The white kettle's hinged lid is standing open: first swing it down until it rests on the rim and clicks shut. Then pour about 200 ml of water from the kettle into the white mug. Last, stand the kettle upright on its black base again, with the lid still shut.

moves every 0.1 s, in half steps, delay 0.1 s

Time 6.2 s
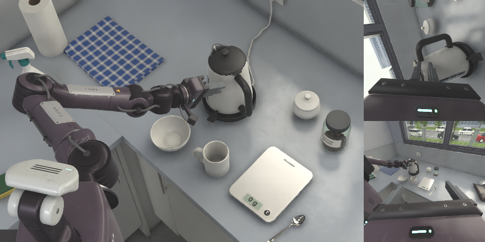C556 R490789360528537589596494473110e450812244 L498868529580539547456590501024e377802483

L506524493499494487500e517530507
L501514496498496493500e512520503
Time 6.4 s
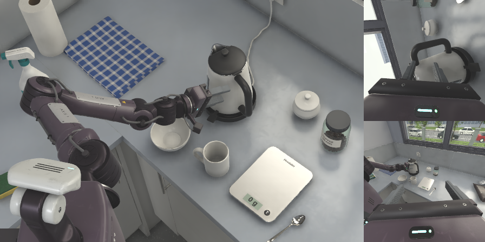C556 R490789361528537589596494473110e450812245 L500873528580533549462593499050e380808485

L503514497498498493500e513516506
L502510509502496494500e545474533
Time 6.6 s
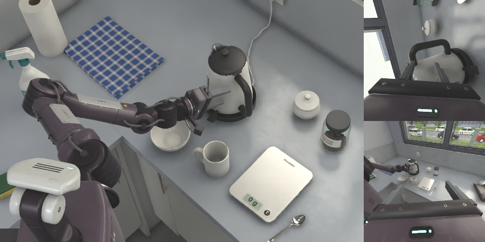C556 R490789360528537589596494473110e450812244 L500875528581532550465593498050e381810485

L504510509502494494500e595426563
L508520494498498493500e616428560
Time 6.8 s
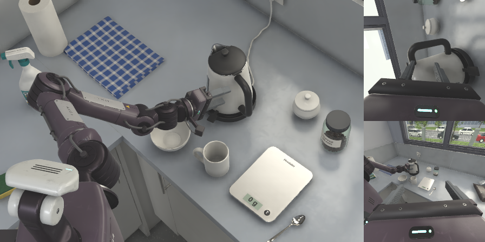C556 R489789360528537589596493473110e450812244 L501875529580529552467594498050e385808488

L509526488496498493500e596468536
L505518495498496493500e575490522
